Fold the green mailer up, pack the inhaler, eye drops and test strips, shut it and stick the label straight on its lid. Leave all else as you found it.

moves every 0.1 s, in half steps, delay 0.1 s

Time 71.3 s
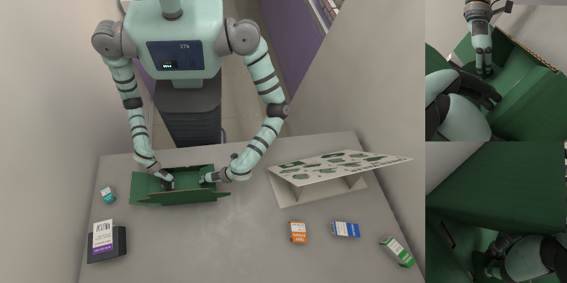C563 R441721296490571431599499485000t508535604i517544604m501544605e398686396 L490713305488599498599512510051t513492604i518428605m503427605e561663362

L497522497501502489500t500493500i500503500
L499516498502500496500t500495500
Lt500497500i500501500
L497502497t500498500i500499500
Lt500499500
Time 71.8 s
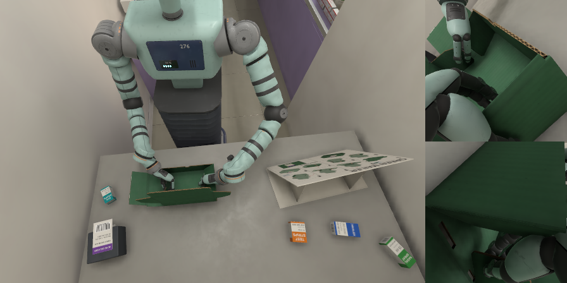C563 R441721296490571431599499485000t507535604i517544604m501544605e398686396 L491718305501600500600499508046t512489605i518430606m503431605e559662359

Lt500498500i500501500
L497506497496500501500t501487498i500508499m500504499
L499512498490500501500t501485497i500509499m500505499
L499514498t501482497i500509499m500507499
L497516497497500503500t501483497i499508499
L497514497t501483497
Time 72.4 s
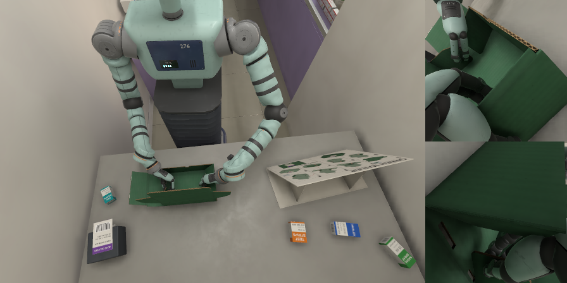C563 R441721296490571431599499485000t507535604i517544604m501544605e398686396 L492720305502600495600499508037t513485604i518436605m503436604e559664361

L497512497t501483497i499506500
L497510497t502483497m500502500
L499508498i500505499m500502500
L500508497t502479494i500511497m500507499
L500508497t502478494i500512497m500509499
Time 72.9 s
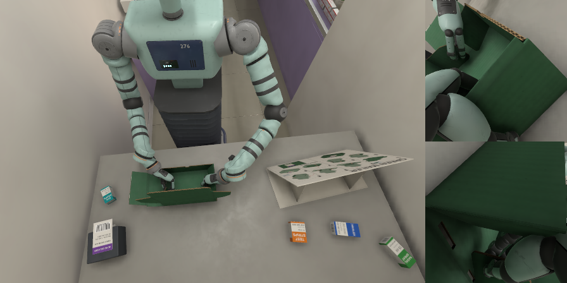C563 R441721296490571431599499485000t507535604i517544604m501544605e398686396 L493722305501600494600499508029t512480604i517439605m503438604e559664361

L502508499i500512498
L502508499t502479493i500512497
L503506497t503479493i500512497m500507498
L503506497t503479493i500513497m500508498
L504506499t503477492i499516495m501510497
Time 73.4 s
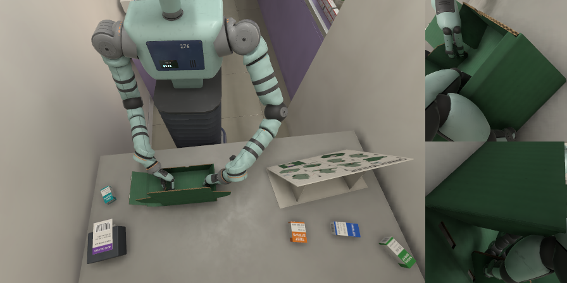C563 R441721296490571431599499485000t507535604i517544604m501544605e398686396 L494722305501600494600499508022t513475603i518441605m503441605e560664362

L504506499t503477492i499517495m501511497
L503506497t503477491i499519494m501512496
hold
Lt503477490i500519493m500512495
hold
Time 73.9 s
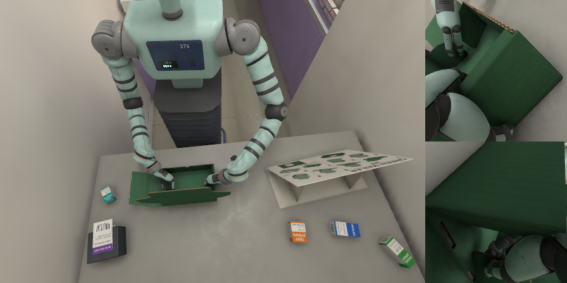C563 R441721296490571431599499485000t507535604i517544604m501544605e398686396 L495723305501600494600499508016t513471602i517443605m504443605e560664362

Lt504475489i499519492m500512495
hold
Rt508531484i499483492m503490495
R499520498t503514495i500493497m502496498
R499518498t500499500i500500499m499500500e490498495
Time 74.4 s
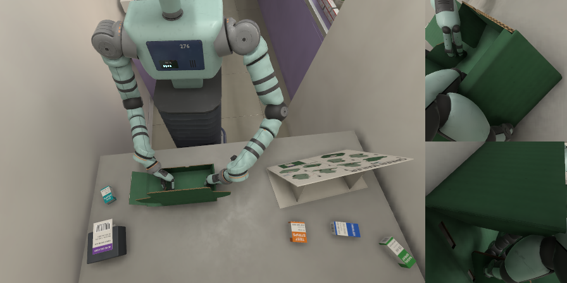C563 R441721296490571431599499485000t507535604i517544604m502544605e398686396 L495723305501600494600499508015t512471602i516444604m504443604e560664362

R492504497514496501500i500501500m499501500e469492474
R483484496530492501500t502498500i500501500m499502500e461484452
R480456496546488498500t502499500i500502500
R480436498558484497500t501496500i500504500m499505500
R481422503561482498500t503490500i500511501m500510500 L495500504t503477490i501520493m500513495
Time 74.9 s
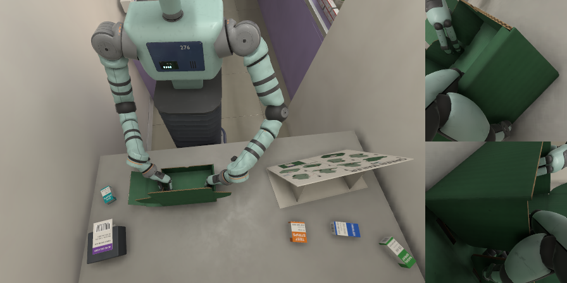C563 R438716296495588452600502492003t507531604i517546604m501547605e389680380 L495723304501600495600499508010t513468601i516446604m504445604e560664362

R483418504558482497500t504486500i500517501m501513500 L494500505
R477442507538488499500t504483500i500520501m501517500 L482500507
R467474507516494500500t503483500i500519500m502516500 L468500509498498501500
R455492509i500511500m502512500 L452500512t503476488i496515493
R445496510502502499500i500503500e475498514 L444500514
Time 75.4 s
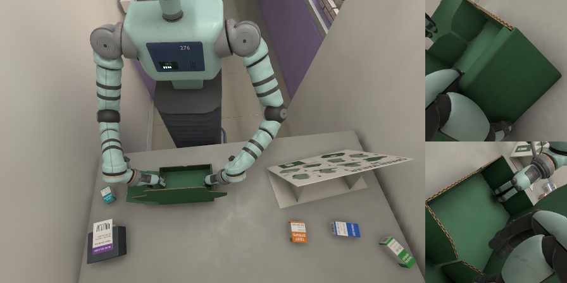C563 R432703298499599484600502504045t512512605i518571606m502568606e380671368 L491723305502600494600498509006t513468602i521450604m503448604e558665361

R430484504507518496500e467496517 L459500511
R416468501516542494500i500499500
R410462496521564490500 Lt505476488i499517492m501512494
R411460492522580486500
R421470491518586482500e471502543
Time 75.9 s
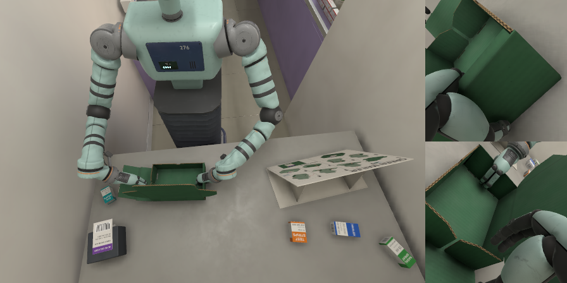C563 R412697299501600494597498474052t513507604i518571606m503572605e370669373 L484723306502600494600498508005t511466601i517450603m503448604e555666361

R433486492509582477500e490518553
R440496491503576476500e501526557
R443502491500572479500e510530552
R442522494498566483500
R442546497497560487500
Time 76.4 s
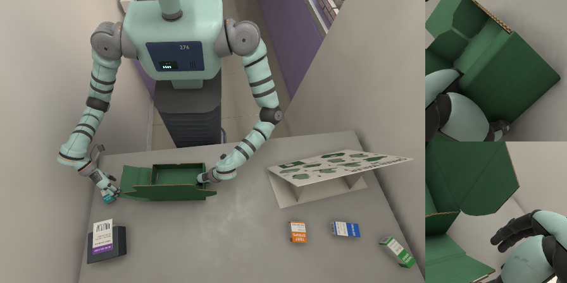C563 R392694296522597495545485412052t513507604i518571605m503572605e368674389 L484723306502600494600498508004t511466602i514451603m503449604e555666361

R460538500498538494500
R487516500497514500500
hold
hold
R501498502501500502500
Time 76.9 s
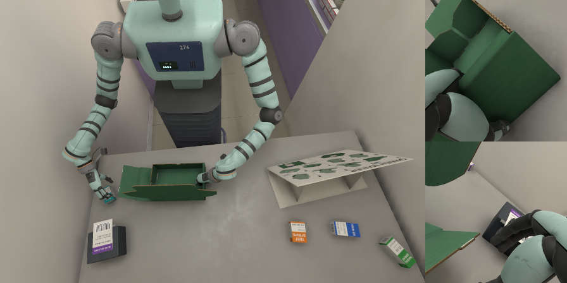C563 R385701295524596488522482404052t513507604i518571605m503572605e371677394 L484723306502600494600498508004t511466602i514451603m503449604e555666361

hold
R505514509497504490500 L498500501
R515558530490514467500 L498504501
R528584542484518453500e570538569 L498506501
R549570532480512462500 L498508501
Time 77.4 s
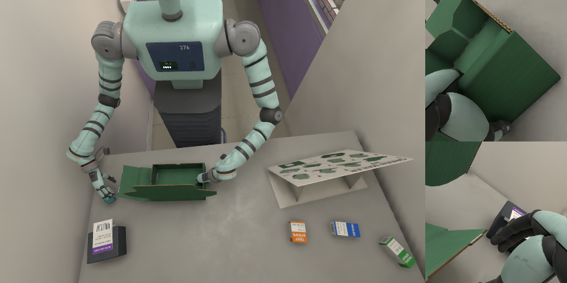C563 R388709299539590482512475404052t513507604i518571605m503572605e379682403 L484723306502600494600498508004t511466602i514451603m503449603e555666361

R565544518478504474500 L498510501
R576520509476496484500e546514523
R578496505469488495500e527508519
R567472508460480508500e504502520
R559456510452472518500e500500513
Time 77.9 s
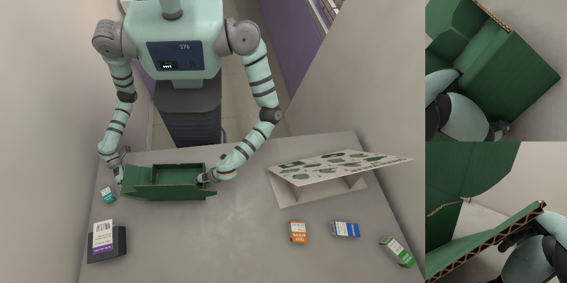C563 R407715303554575462509450414052t513507604i517571605m503572605e389686410 L484724306502600494600499508004t511466602i514451603m503450603e555666361

R556456510453464519500 Lt506474486i503515494m501509497
R553462507460458521500
R548474504471450522500
R541486502483442520500i501501500
R535496501491438523500
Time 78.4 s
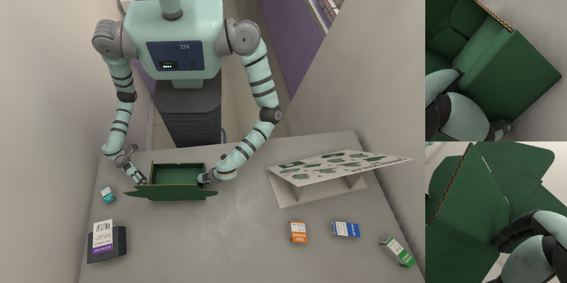C563 R421706305557570458548430448052t513507604i516571605m503572605e385684403 L484723306501600494600499509003t512467602i519451603m503450604e555666361

R530500498498440525500i502501500 L498510504501500502500
R523504496504444526500i502500500
R519506497509450532500
R519510497512458545500
R517514498511466556500
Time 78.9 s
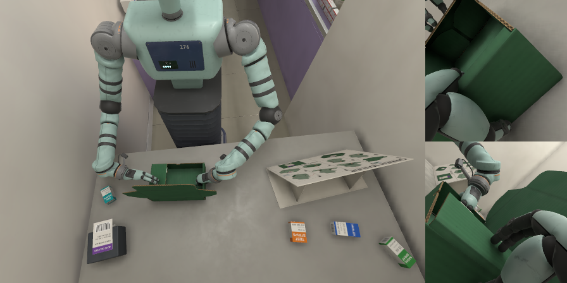C563 R428708305551585488584448483053t513507604i518572605m503573605e375675380 L484723306502600494600498509003t512467602i520452603m503450604e555666361

R513518500508472562500i499499500m500499500
R510522502504478557500
R507524502501486544500m500498500
R506524500500492531500
R503524500500496518500e515504490
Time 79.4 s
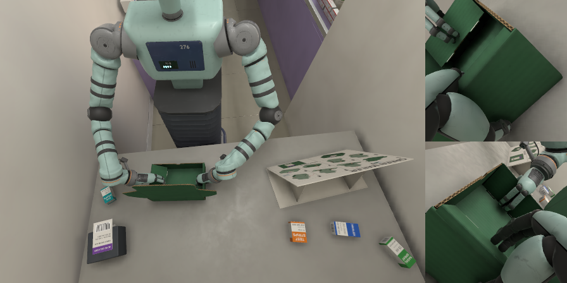C563 R429714305508600500600492500053t513507604i518572605m503572605e374668369 L484723306502600494600499509003t512467602i520452603m503450604e555666361

R498518501e513508500
R498508501500500503500
Rm501500500
hold
hold
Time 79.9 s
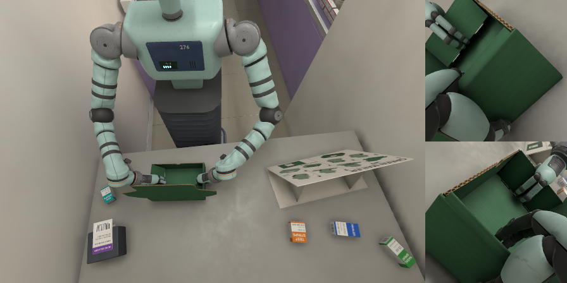C563 R429718305499600500600501502052t513507604i518572605m504571605e376669368 L484723306502600494600498509003t512467602i520452603m503450604e555666361

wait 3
R500500500i501500500m499500500
hold
hold
R497504503494502500500t500502500
R497512505492502499500t500505500i499500500 L500508503500502503500
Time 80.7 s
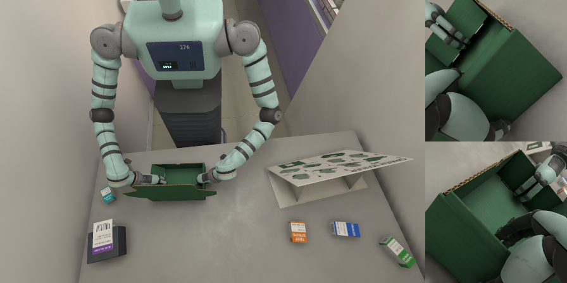C563 R429718305499600500600501502053t513507604i518572605m503572605e377669368 L484723306502600494600499509003t512467602i520452603m503450604e555666361

R497512505493502501500 L500508503500504503500
R497510503t500501500 L498508501
R496508501t501511499i500490500m500494500 L498506501501502502500
R494506500t502524495i500480498m500490499
R494506500t503534490i500474495m501488497 L498506501501504504500
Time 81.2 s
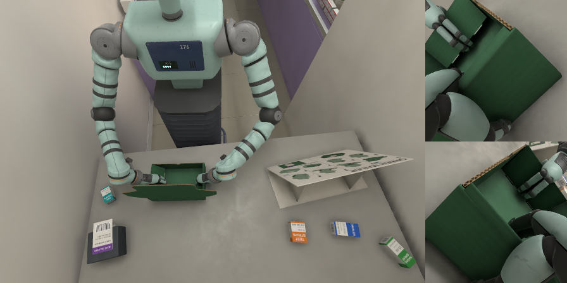C563 R428721306499600495600501500043t513515604i518570605m503569605e376671371 L484723306502600494600498507003t513467602i520451604m503450604e554666360

R494504500499500498500t502527491m501490497 L498504501
R497500500t502529489i499477493m500487497 L497504503500502503500
R498498501i499477493m500487497 L497504503500502503500
R498496501 L498502501
R496496501t503525490 L498502501501502502500
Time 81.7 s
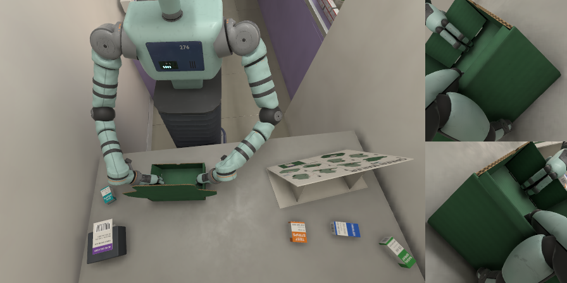C563 R426723306499600495600501500023t513525602i518560605m503561605e376671371 L484723306502600494600499504003t513467602i520451604m503450604e554666360

R493498501 L497502500501504502500
R493500501
R493498501 L498500501500502503500
R490498501 L500500503500502503500t503474486i497516492
R486498502 L507500502500502503500
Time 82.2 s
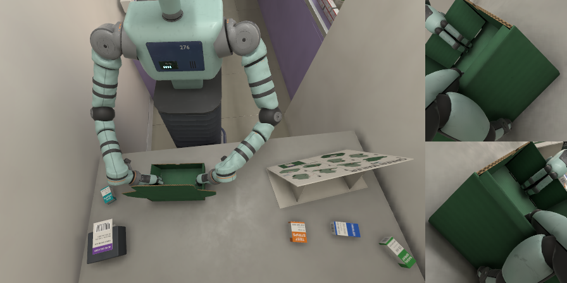C563 R425723306499600495600501500022t513527602i518561605m504561605e375671372 L484723306502600494600499502003t514466602i520450604m503449605e554665359

R481498503t502522491i499478492m500488495 L514500501
R480500501 L515500503t502477487i497519491m501511494
R480500501t502517493m500485494 L515502503t503477487i497519492m501511495
R483500502500500506500t503519491m500486495 L516502500500500500500
R486500502499500511500 L514502501500500494500
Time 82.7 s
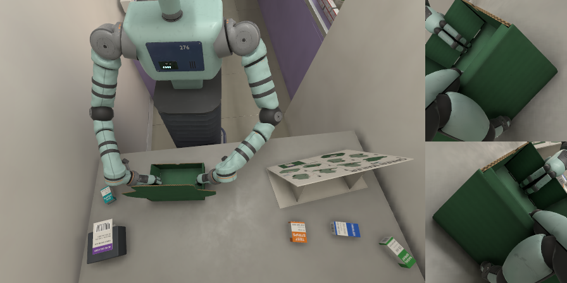C563 R424723306500600495600500500020t513533601i519565605m503565606e374670372 L484723306502600494600498501003t514463601i518447605m504446605e554665359

R487502500499500517500 L513502500500500487500
R487502500498500520500 L513504500500498484500
R487502500499500514500 L513504500499498490500
hold
hold
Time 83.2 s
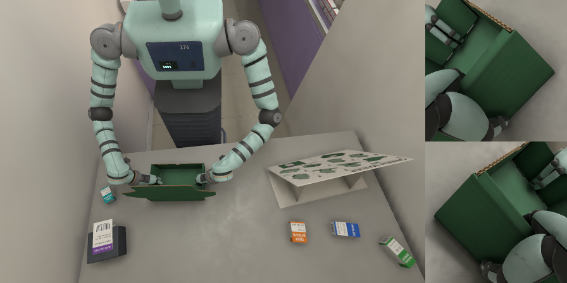C563 R423723306490599495600510500020t514534601i519566605m503566606e374669370 L485723306511599495599489501004t512461601i513445605m503445606e553663356

R480504501500500482500
R474502501500498460500
R474500501499498464500
R477496501498500476500 Li504523491
R479500503498500491500 L516508500
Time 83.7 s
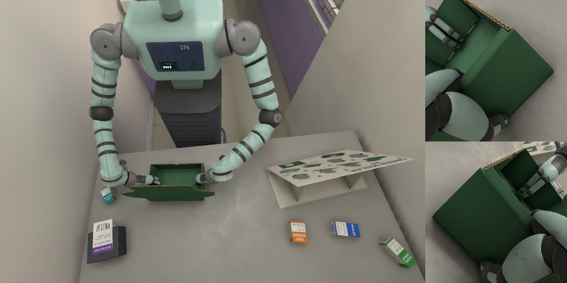C563 R423723306510599495600490501017t514532601i519562605m503562605e374671373 L484722306510599494599490501004t513460600i513444605m503443606e553663356

R480500501498500507500i498479493
R486502502501500526500t503523489i498475492m501486496 Lm499517493
R491502502500502537500 Lt500482488i493523491
R493500501498502525500i498476491m500486496
Rt502517490i498476491m500486495
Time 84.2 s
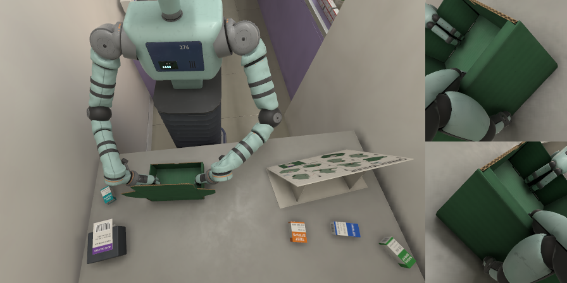C563 R422723306489599495599511500007t514539600i519557605m504558605e373668370 L484723306511599494599489502004t517460601i524444605m503444606e553663356

R493502501t502517490m500486495
hold
R490500501500500497500t502518490
R486500502500498479500t501519489i493479492e500510516
R483500502500496460500
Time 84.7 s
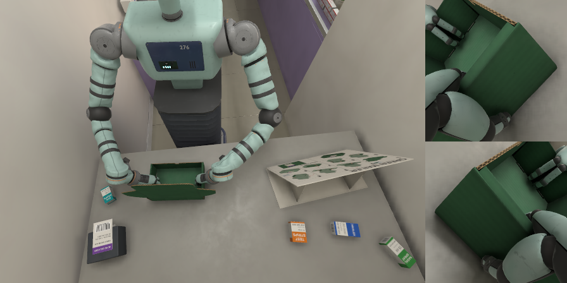C563 R422723305492600495600508500004t516539600i524555604m503556605e373670372 L485723306511599495599489501004t517460601i523444605m503444606e553663356

R483498502499496462500t501518489
R480500501499498472500
R484504500499500490500t502523487i501477490m501488495
R487504500499502511500
R493504501500502531500
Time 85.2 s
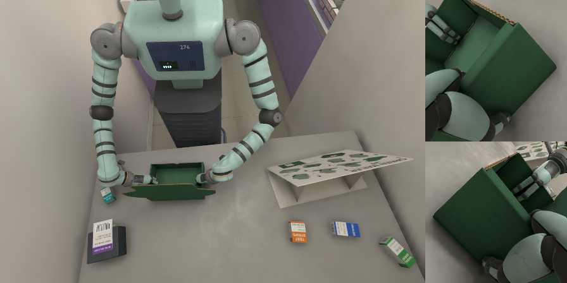C563 R422722306513599495599487501004t514538601i516553605m503554605e374671373 L485723306511599495599489502004t517460600i523444605m502443606e553663356

R496506501500502543500
R497508503499502533500t502519488m500485493
R491506502500500516500
hold
Rt502522486m501487495
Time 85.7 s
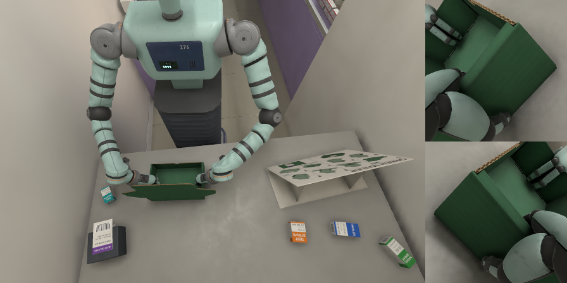C563 R422722305489599494599511500004t515538601i520554605m503555605e373669370 L485723306511599495599489501004t516460601i523444605m502444606e553663356

R490506503498500501500 L511506501497500500500
R490506506487498488500 L510504502485502513500
R488504508472496474500 L510502505472504526500
R489504509468496475500 L508504506465504527500
R488508508467496480500 L511506507464504523500
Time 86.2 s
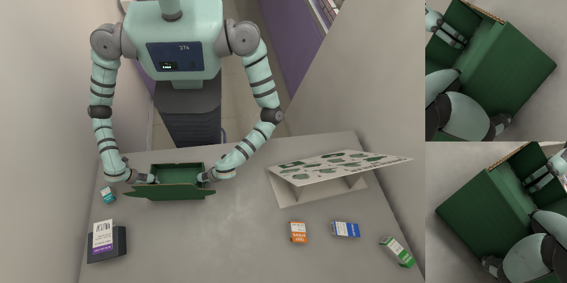C563 R422722305501599484600499501004t515538601i520554605m504555605e371671376 L484723306501599485600499501003t517463601i522447605m503447605e557666362

R485518507471494485500 L514516507467506520500
R485526507476494487500 L514524507470506518500t499475486m501509496
R484528506481494490500 L516526507480506517500
R487530506 L516528510
R502500499501500502500 L503500497501500502500
